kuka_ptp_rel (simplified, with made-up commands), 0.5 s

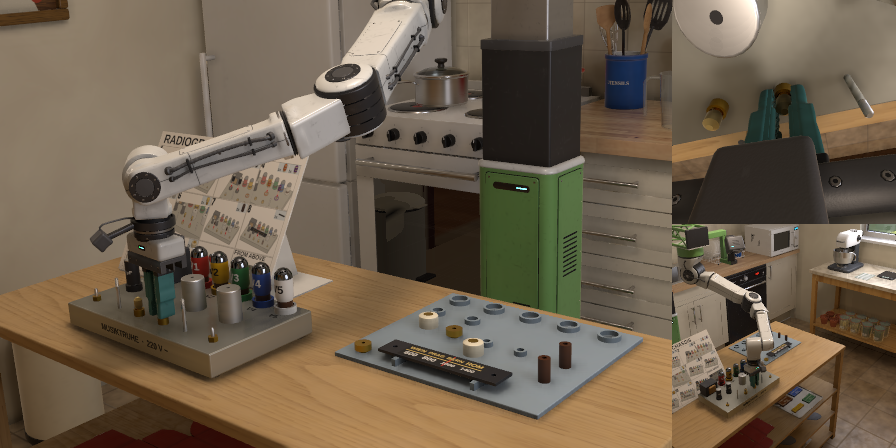R joints -27 70 97 64 -74 -75 144, 878 -107 72, 1 -1 -100, 9 100 -1, 13. Torso joints 518. Base. Camera 1754 1078 608, -71 -65 -27, -66 75 -5

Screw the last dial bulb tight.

PTP_REL {A1 0.23, A2 0.12, A3 -0.05, A4 -0.20, A5 -0.09, A6 -0.37, A7 0.27}
GRIP(23.0)
